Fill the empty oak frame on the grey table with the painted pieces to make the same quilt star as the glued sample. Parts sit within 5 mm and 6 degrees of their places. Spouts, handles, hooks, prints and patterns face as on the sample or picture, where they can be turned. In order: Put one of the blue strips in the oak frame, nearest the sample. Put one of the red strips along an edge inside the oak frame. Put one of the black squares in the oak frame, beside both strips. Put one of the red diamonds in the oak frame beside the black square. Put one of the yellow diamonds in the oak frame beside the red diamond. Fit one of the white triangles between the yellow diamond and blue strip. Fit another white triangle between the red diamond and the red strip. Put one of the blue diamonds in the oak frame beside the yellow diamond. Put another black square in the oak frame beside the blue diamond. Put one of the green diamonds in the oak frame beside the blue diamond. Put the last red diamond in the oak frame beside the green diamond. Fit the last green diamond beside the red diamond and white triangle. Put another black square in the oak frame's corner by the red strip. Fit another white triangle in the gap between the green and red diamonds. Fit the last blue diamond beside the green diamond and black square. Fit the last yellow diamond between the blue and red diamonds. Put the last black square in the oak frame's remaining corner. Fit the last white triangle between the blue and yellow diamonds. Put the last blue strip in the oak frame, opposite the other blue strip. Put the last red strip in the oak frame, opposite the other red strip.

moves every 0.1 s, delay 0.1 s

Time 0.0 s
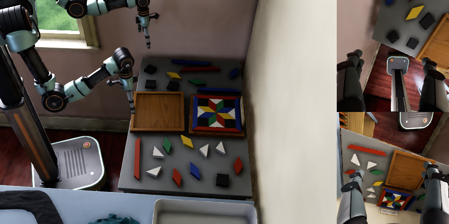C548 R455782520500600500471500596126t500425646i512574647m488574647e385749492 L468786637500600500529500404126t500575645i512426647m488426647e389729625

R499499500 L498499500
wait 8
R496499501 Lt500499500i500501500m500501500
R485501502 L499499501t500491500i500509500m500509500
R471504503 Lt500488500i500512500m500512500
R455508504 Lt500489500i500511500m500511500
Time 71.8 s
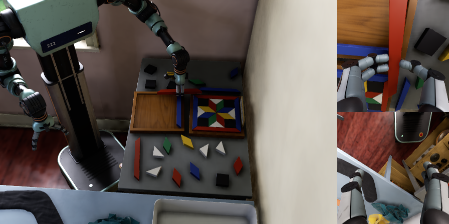C548 R369805482500600500579500561126t500425646i512574647m488574647e319763542 L511832574500600500499500600019t500521629i512485630m488485631e467750635

L464500438500501500500
L466500440500502500500
L465501439
L466501441
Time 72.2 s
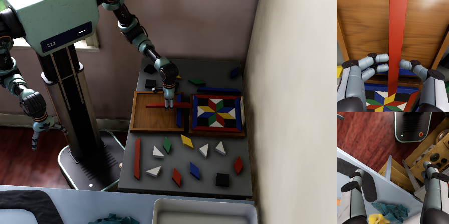C548 R369805482500600500579500561126t500425646i512574647m488574647e319763542 L497833548500600500501500600019t500521629i512485630m488485631e450765612

L469501447500501499500
L474501455
L482502470500501500500
L488502481
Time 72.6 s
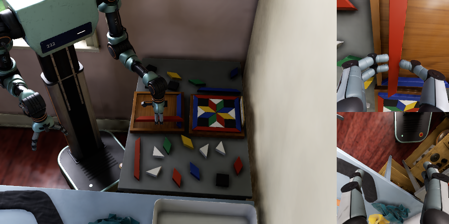C548 R368805482500600500579500561126t500425646i512574647m488574647e319763542 L486834530500600500502500600019t500521629i512485630m488485631e438769593

L495501492
L498500498
hold
hold
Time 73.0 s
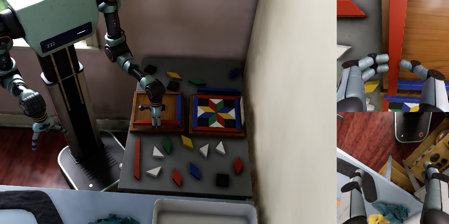C548 R368805482500600500579500561126t500425646i512574647m488574647e319763542 L485834527500600500502500600019t500521629i512485630m488485631e437769590

hold
hold
hold
L500500502
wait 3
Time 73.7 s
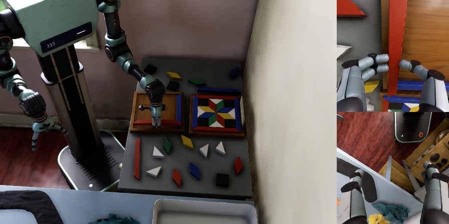C548 R368805482500600500579500561126t500425646i512574647m488574647e319763542 L485834527500600500502500600019t500521629i512485630m488485631e437769590

L498499501
L497499502500501500500
L496500503
L498502502
L499504501500500501500
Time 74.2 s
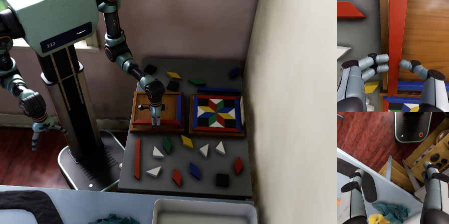C548 R368805482500600500579500561126t500425646i512574647m488574647e319763542 L484835528500600500503500600019t500521629i512485630m488485631e436769591

L500505500500500502500
L500506501
L500506501500500501500
L500505501500500501500
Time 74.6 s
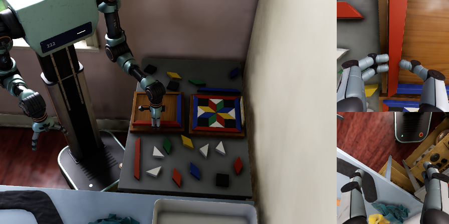C548 R369805482500600500579500561126t500425646i512574647m488574647e319763542 L484837528498600500503500600019t500521629i512485630m488485631e437769591

L500504501500500502500
L501503500
L504501499
L504501499500500499500
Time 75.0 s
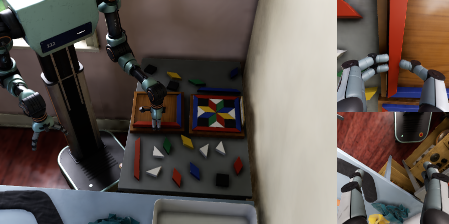C548 R368805482500600500579500561126t500425646i512574647m488574647e319763542 L484839528496600500503500600019t500521629i512485630m488485630e439769590

L502502500499500497500
L499504501499500496500
L498502500500500497500
hold
